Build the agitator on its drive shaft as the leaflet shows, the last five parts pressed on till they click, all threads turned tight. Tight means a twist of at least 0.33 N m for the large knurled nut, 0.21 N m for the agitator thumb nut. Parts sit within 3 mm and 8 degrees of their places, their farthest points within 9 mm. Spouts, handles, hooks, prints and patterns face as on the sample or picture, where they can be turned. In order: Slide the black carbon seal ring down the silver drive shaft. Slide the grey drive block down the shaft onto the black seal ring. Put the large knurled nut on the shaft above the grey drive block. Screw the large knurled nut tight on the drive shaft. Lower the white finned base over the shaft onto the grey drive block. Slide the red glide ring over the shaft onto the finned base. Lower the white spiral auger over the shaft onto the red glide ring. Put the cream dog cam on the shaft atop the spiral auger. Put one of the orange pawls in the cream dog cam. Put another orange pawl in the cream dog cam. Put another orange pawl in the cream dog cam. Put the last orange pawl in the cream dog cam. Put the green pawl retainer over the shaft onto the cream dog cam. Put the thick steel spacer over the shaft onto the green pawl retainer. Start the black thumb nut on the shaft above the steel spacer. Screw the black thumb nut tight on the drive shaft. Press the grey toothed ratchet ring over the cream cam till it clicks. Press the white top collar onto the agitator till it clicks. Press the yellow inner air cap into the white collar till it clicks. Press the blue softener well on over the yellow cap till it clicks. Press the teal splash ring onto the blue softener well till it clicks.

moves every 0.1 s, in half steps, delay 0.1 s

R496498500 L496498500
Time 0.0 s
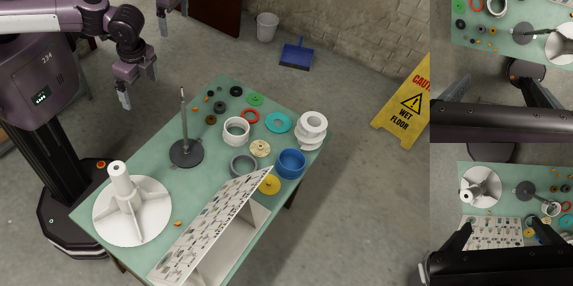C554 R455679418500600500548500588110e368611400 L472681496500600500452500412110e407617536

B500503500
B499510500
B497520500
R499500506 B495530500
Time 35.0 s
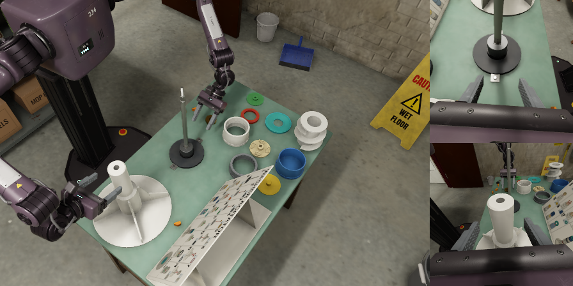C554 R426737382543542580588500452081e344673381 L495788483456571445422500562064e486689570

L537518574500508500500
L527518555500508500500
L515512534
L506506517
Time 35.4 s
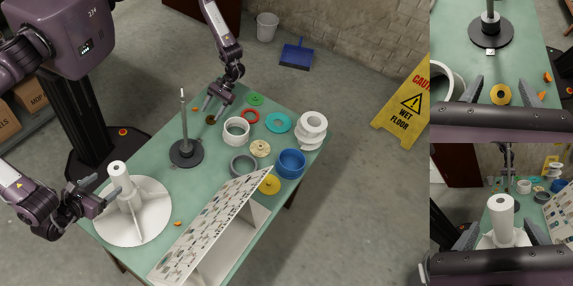C554 R426737382543542580588500452081e344673381 L501792495453570447425500566064e486689571

L501502508
L500500504
hold
hold
hold
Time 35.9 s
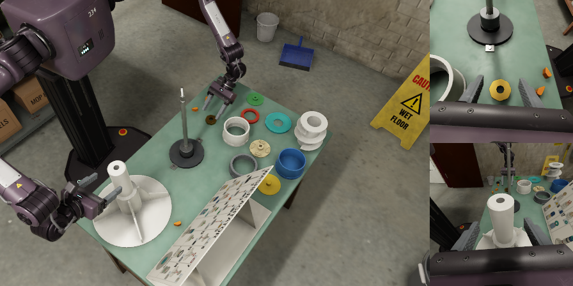C554 R426737382543542580588500452081e344673381 L502792496453571447425500566064e486689571

hold
L498500500
hold
L498498500
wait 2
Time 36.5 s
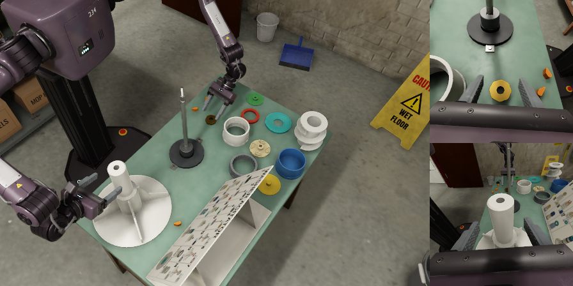C554 R426737382543542580588500452081e344673381 L502792495453571447425500566064e486689571

L498510504
L500524504
L500534504
L500536502500502498500
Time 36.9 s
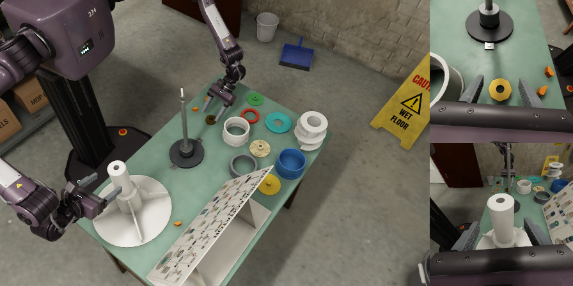C554 R426737382543542580588500452081e344673381 L502797496453570447425500566064e486692569

L498532502
L498520502500500500474
L500508502
L500502502
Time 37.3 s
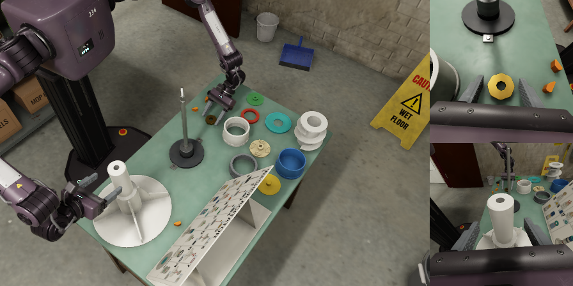C554 R426737382543542580588500452081e344673381 L502802496453571448426500567064e486696566

hold
hold
hold
hold
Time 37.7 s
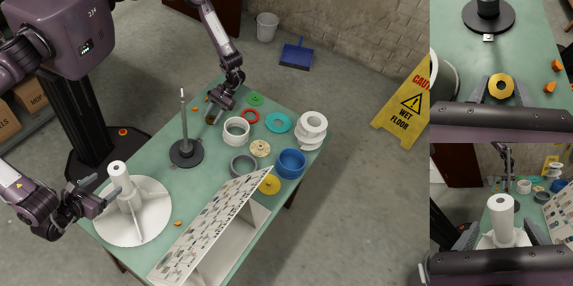C554 R426737382543542580588500452081e344673381 L502802496453571448426500567045e486696566

hold
L498496502
L500486502498498500490
L502470500
L506446497500490500500
L511424493500480500500
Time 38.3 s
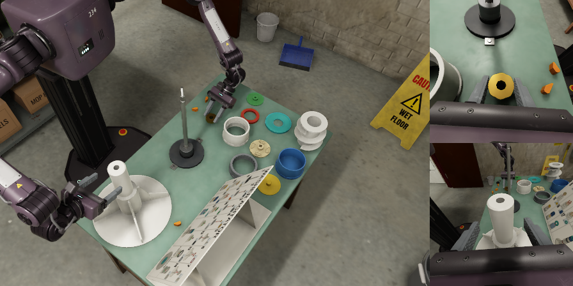C554 R426737382543542580588500452081e344673381 L503796495455571445423500564045e486692570

L515402493500474500500
L519388490500470500500
L521382488500466500500
L519384488500466500500e471464555
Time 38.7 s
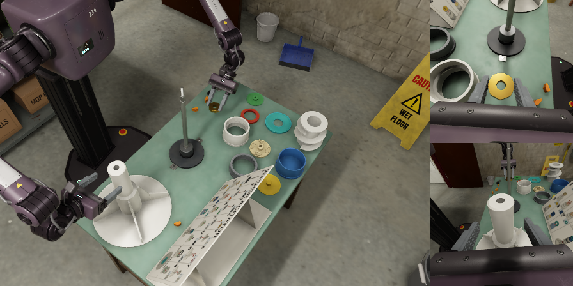C554 R426737382543542580588500452081e344673381 L507773493469571437410500544045e481683586

L517382488498466502500e471468549
L517382488498466502500e472472541
L517384490500466500500
L515382489500466500500
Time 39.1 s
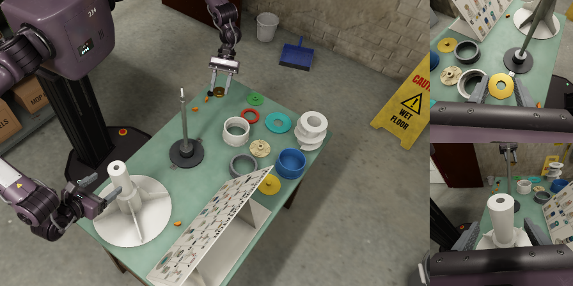C554 R426737382543542580588500452081e344673381 L511747490487571431402500519045e474676597

L511382487500466500500
L508382485500466500500
L504384484500466500500
L498386482498466500500e499468494
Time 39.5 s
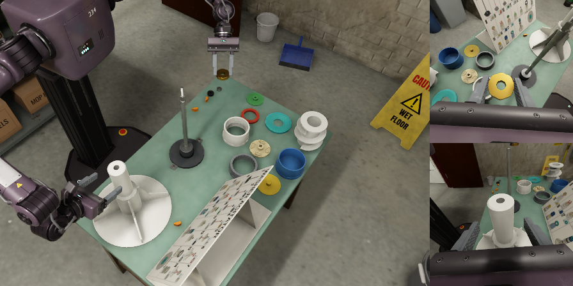C554 R426737382543542580588500452081e344673381 L513721486506571430400501492045e471672601

L486394475498468500500
L475406467500470500500
L465428462500472502500
L456448456500474502500
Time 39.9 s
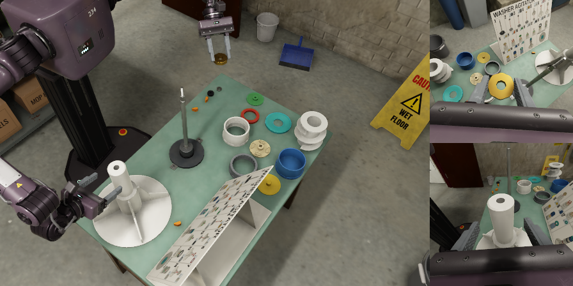C554 R426737382543542580588500452081e344673381 L508700479522571433405500469045e473665597

L441470446500474500500
L430488437500470500500e527444424
L422504430500468500500
L422516430498468500500
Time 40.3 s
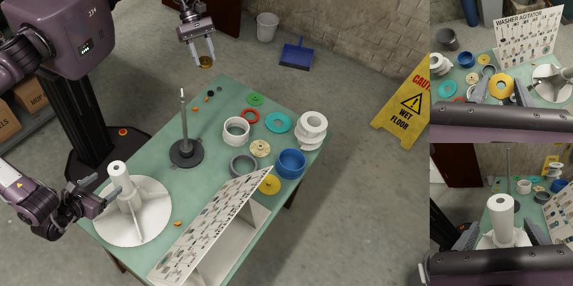C554 R426737382543542580588500452081e344673381 L494697465537571440414501449045e479653580

L430522439498470500500
L442522452500476502500
L461516468500482502500e496470415
L475508484498490500500e491480445
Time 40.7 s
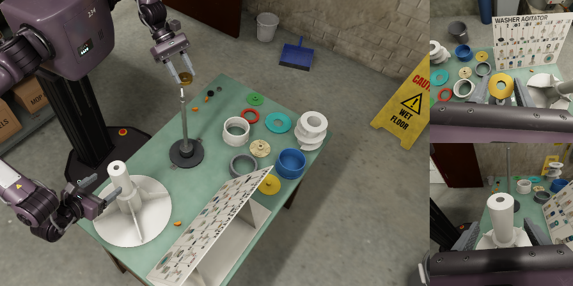C554 R426737382543542580588500452081e344673381 L481702453547571447425500433045e480644556

L488502497498496500500
hold
hold
hold
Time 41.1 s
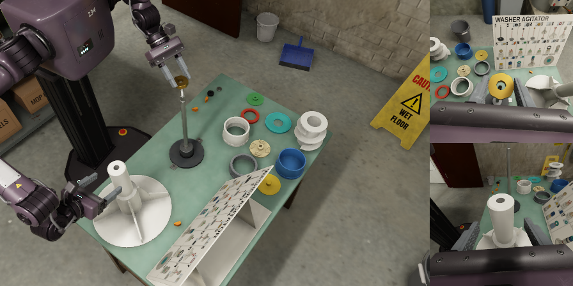C554 R426737382543542580588500452081e344673381 L480702453548570448427500432045e479643553

L498510502
L498522502
L498532504
L500540504
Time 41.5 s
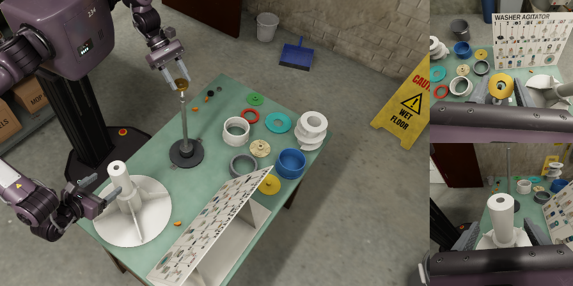C554 R426737382543542580588500452081e344673381 L480707452548570448427500432045e480645552

L500544504
L498544504
L498540504e505514486
L500532504
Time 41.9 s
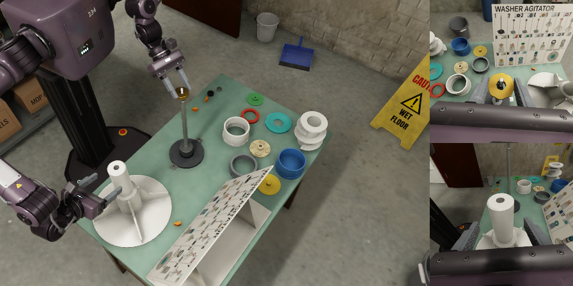C554 R426737382543542580588500452081e344673381 L480717452549570448427500432045e482649550

L498530504
L496524504
L496518504
L496514504
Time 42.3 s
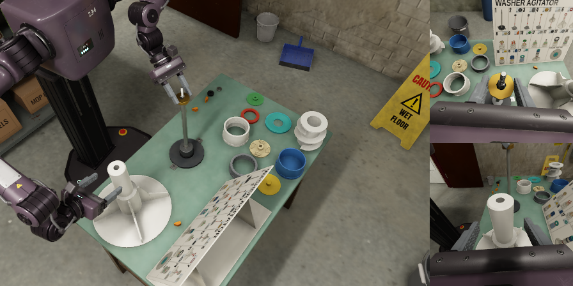C554 R426737382543542580588500452081e344672381 L480722452549570447427500432045e483651549

L495512506
L495504506502500502500
hold
hold
L495512506
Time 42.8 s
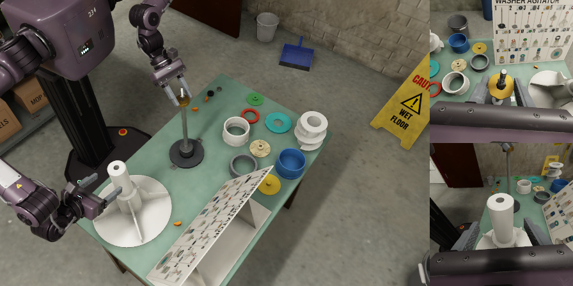C554 R426737382543542580588500452081e344673381 L480724452548570448427500432045e484652549

L495528506
L496546504
L496558504e508526483
L495564506e508530485
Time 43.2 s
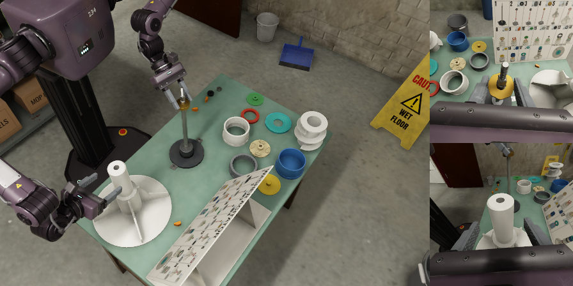C554 R426737382543542580588500452081e344672381 L480732452549570448427500432045e485657546

L496564504e509536489
L496564504e509540489
L496564504e509542491
L496564504e510556501
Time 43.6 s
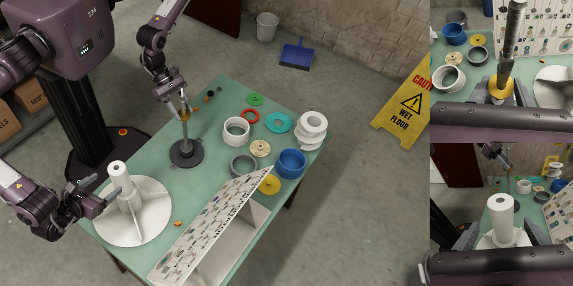C554 R426737382543542580588500452081e344672381 L480746452549570448427500432045e487665543

L496564504e510562503
L496564504e508556503
L496564504e505556507
L496564504e501552506
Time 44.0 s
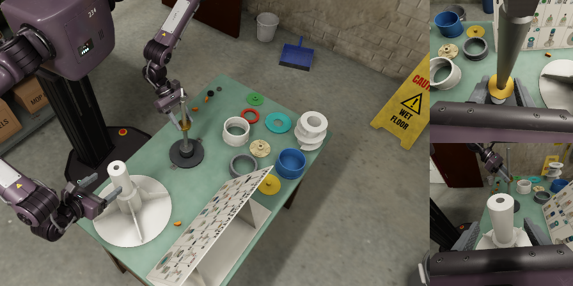C554 R426737382543542580588500452081e344672381 L480760452549570448427500432045e488678544

L496564504e499534494
L496564504e499524486
L496564504e494522479
L496560504
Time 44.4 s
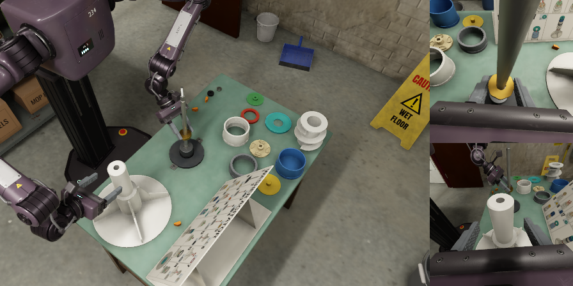C554 R426737382543542580588500452081e344673381 L480775452549570448427500432045e488684542

L496554504e495530489
L496542504e496532498
L496530502e496524498
L496522502
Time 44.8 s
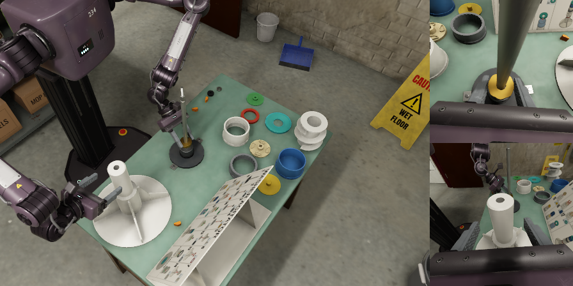C554 R426737382543542580588500452081e344672381 L480786452549570448427500432045e487690540

L496516502
hold
hold
L494502503500512500507e501498508
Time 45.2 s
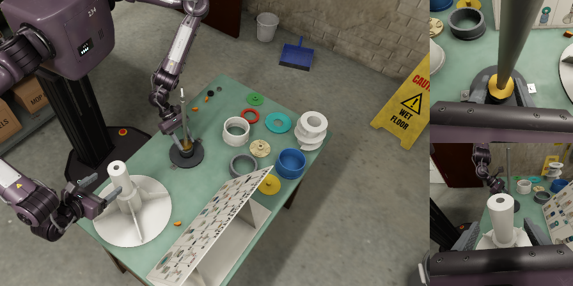C554 R426737382543542580588500452081e344672381 L480788452549570448427500432045e487691540

L494502503500528500500e506486523
L494504503502550502500e508486547
L492504503502572500500e505498571
L492504503502588500500e500512584
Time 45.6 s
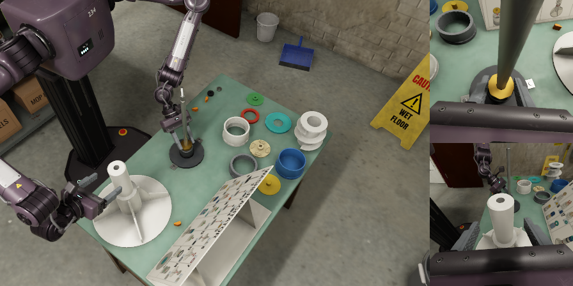C554 R426737382543542580588500452081e344673381 L480788452532571437411500455045e488689550

L494504503502596500500e495520570
L493504505500596500500e495520530
L495502506500594500500
L497502508500588500500
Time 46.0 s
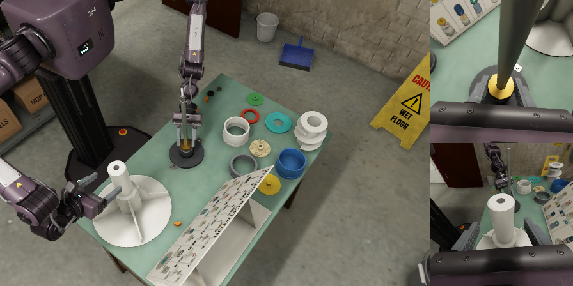C554 R426737382543542580588500452081e344672381 L478789452482570431403500525045e488691557

L499502508500580498500e501494424
L501502506500558498500e496504435
L503502506500534498514
L504502504
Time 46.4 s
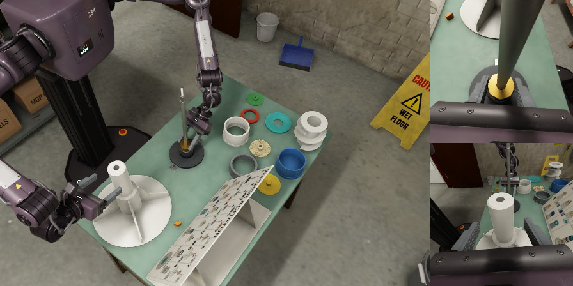C554 R426737382543542580588500452081e344672381 L477789452449570450429500571045e488689544

L504502504500498498500
L506502505500486498500
L504498500500476498500
L500496500500454500500
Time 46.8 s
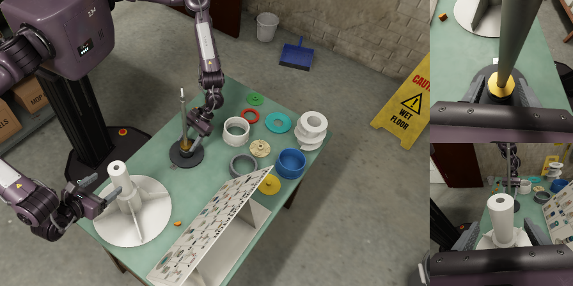C554 R427737382543542580588500452081e344672381 L478789453452571448427500568059e488690547

L500496498500430500500
L502498500500414500500e491530575
L506496501498408500500
L506496501498404498500e487538529
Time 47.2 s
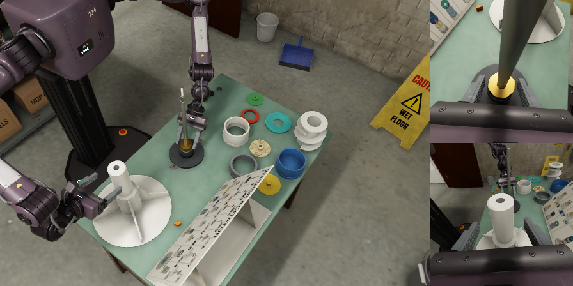C554 R426737382543542580588500452081e344673381 L478789452486571431402499519059e486697564

L508498501500404498500
L506498501500410500500
L504500504500420500484e486552460
L504498504500442498500
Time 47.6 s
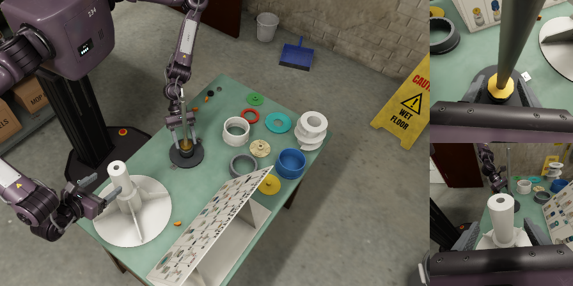C554 R426737382543542580588500452081e344672381 L480788452534571438413499451059e483707561

L502498502500464498500
L502500504500482498500
L498500502500498500500
L498500502500512500500
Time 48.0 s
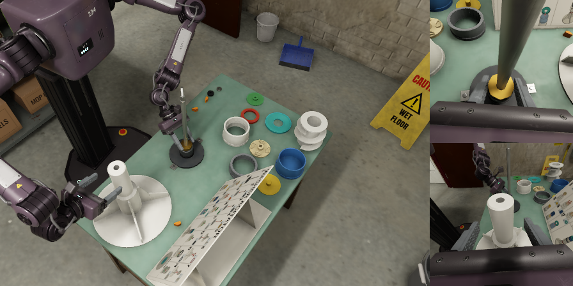C554 R426737382543542580588500452081e344672381 L480788452549570448427500431045e482711558

L498500502500528500497
L496500500500550500500e516456522
L494500499500572500500
L494500499502586500500
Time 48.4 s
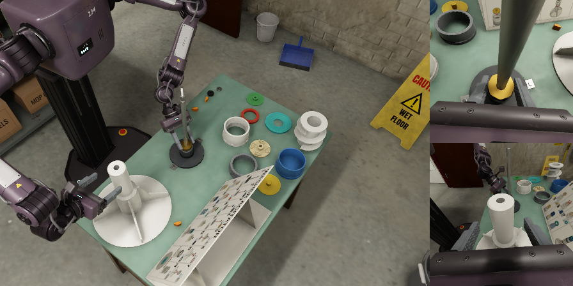C554 R426737382543542580588500452081e344672381 L480788452532570436411500455045e485703563

L494500501502594500500e514450503
L494500501500596498500
L496500504500594498500
L496500504500588498500e512470423
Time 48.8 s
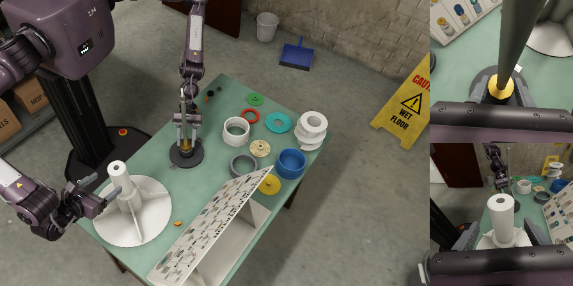C554 R426737382543542580588500452081e344672381 L478788452482570431403500525045e487694559

L497500506500580498500
L500500504500558498500
L502500502500532498514
hold
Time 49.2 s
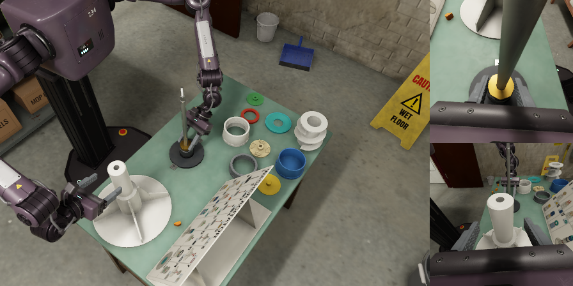C554 R426737382543542580588500452081e344673381 L477788452449570450429499571045e488690544

L504500502500498498500
L504500502500488498500
L502500500500478498500
L500498498498454498500
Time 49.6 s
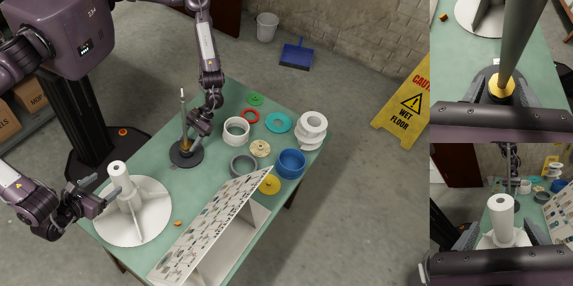C554 R426737382543542580588500452081e344673381 L478789452452571449427500568059e488690547

L502498500498430500500e497522576
L504498502500414500500
L504498500500406500500
L506498501500402500500e487540527
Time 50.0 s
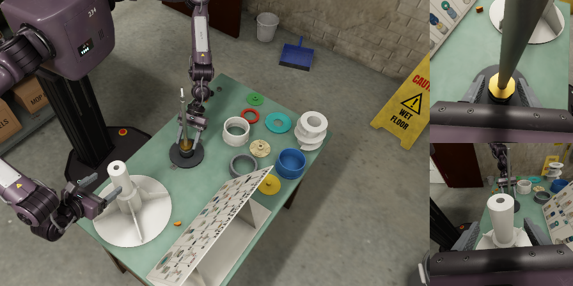C554 R426736382543542580588500452081e344672381 L479789452486571431402500519059e486697563

L506500501500404500500
L506498501500410498500
L506500505500420498484e486554462
L503500506498442498500
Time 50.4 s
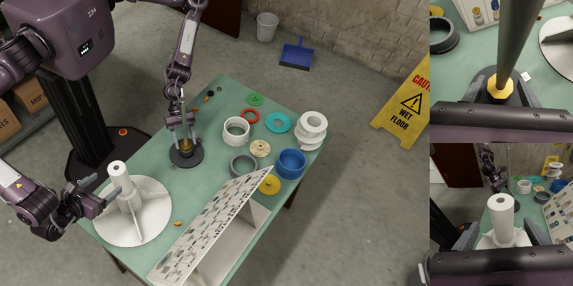C554 R426737382543542580588500452081e344673381 L480788452534571439413500451059e483707560

L502498504500464498500
L502498504500484500500
L500500502500498500500
L498500502500512500500
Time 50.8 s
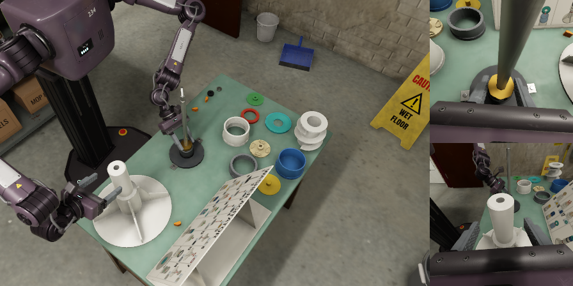C554 R426737382543542580588500452081e344673381 L480788452548571448427500432045e482711558

L498500502500526500500e511472507
L496500500500550500497
L494500499500572500500
L494500499500586500500e514446523
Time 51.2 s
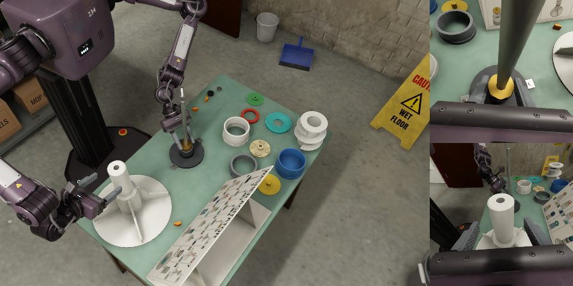C554 R426737382543542580588500452081e344673381 L480789452532571437411500455045e485703563

L494500501500594500500
L494500501500596498500
L496500504500596498500e513466449
L496500504500590498500
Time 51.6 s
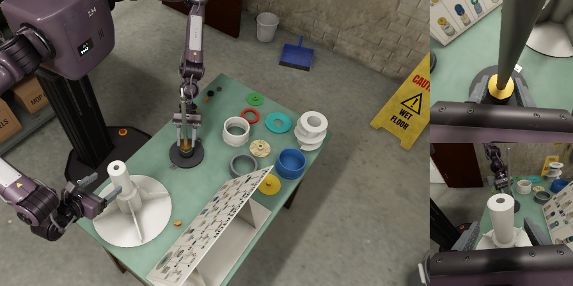C554 R426737382543542580588500452081e344672381 L478789452482570431403500525045e487694559

L498500504500578498500
L500500504500556498500
L502500502500534498500
L502500502500516498500
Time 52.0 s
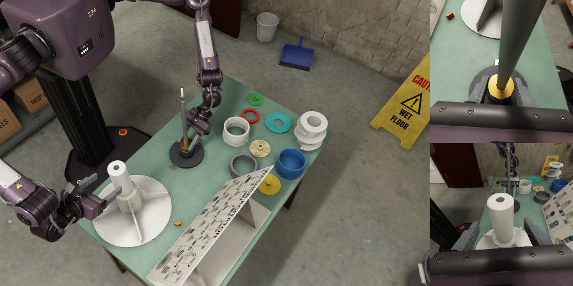C554 R426737382543542580588500452081e344673381 L477789452450570450429499570045e488690544

hold
hold
hold
L504500502500498498514
L504500502500494498500
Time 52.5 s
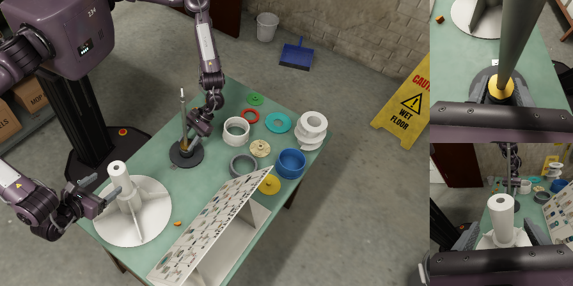C554 R426737382543542580588500452081e344672381 L477789452448570452432499573045e488690543

L504500502500486498500e501498512
L504500500500476498500
L500498500500454498500
L502498500500430500500
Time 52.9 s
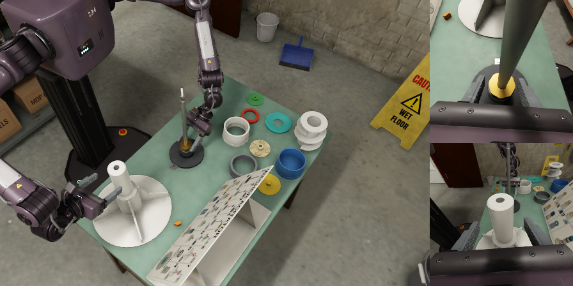C554 R427737382543542580588500452081e344672381 L478789452456571445422500562059e488691551

L504498502498414500500e491532575
L504498500498406498500
L504498500500404500500e487540527
L506500503500404500500
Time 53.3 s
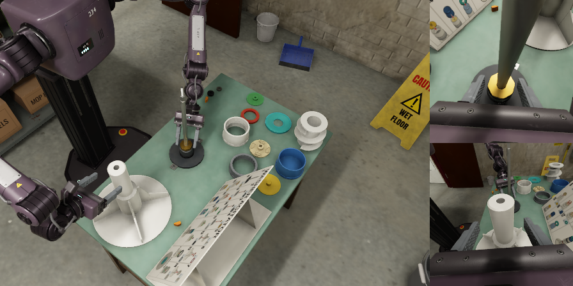C554 R426736382543542580588500452081e344673381 L479789452499571429400500501059e486698564

L506500503500410498500e488550475
L504498504500420498484
L504498504500442498500
L502500504500466500500
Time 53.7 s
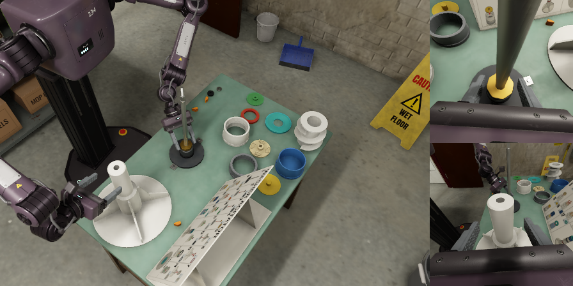C554 R426737382543542580588500452081e344672381 L479789452542571443419500441059e483709559

L502500504500484500500
hold
L496498502500512498500
L496498500500528500500e513468507
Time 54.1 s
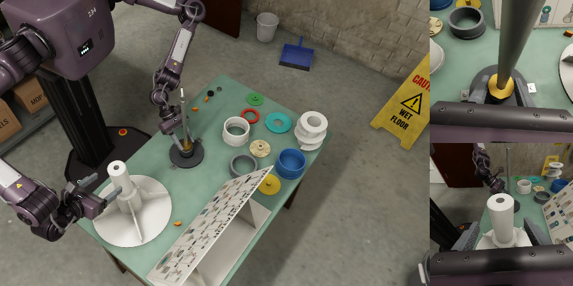C554 R426737382543542580588500452081e344672381 L480789452548571448426500433045e482711558

L494500499500550500497
L494500499500572500500
L494500499500586500500e514448523
L492500501500592500500
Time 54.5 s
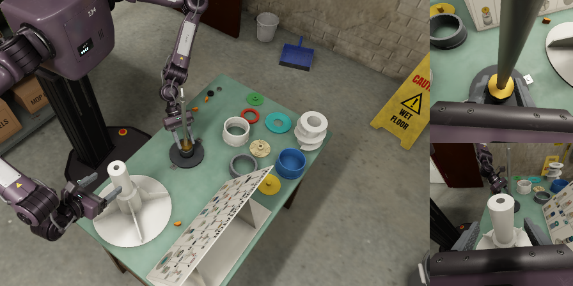C554 R426736382543542580588500452081e344673381 L479789452520571432404500471045e486700564

L492500501500596500500
L494500503500596498500e513462447
L494500503500588498500
L496500504500578498500
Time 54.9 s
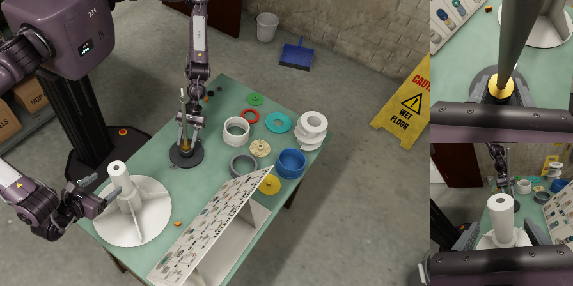C554 R426737382543542580588500452081e344672381 L478789452470570436410500543045e488691554

L498500504500556498500
L500500502500532498514
L500500502
L500500502500498498500
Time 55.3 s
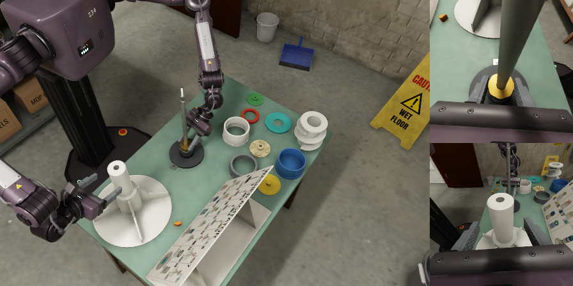C554 R426737382543542580588500452081e344673381 L477789452448571451431500573045e488690544

L502500502500488500500
L500498500500478500500
L500498498500454498500e501510552
L502498500500430498500
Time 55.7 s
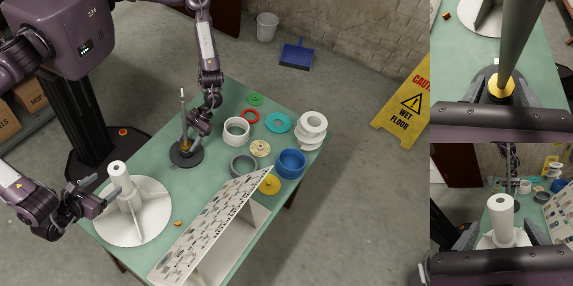C554 R426737382543542580588500452081e344673381 L478789452456571445422500563059e488691551

L504498500498414500500e491530575
L506498501498406500500
L506500501500402500500e487542529
L506500503500404500500
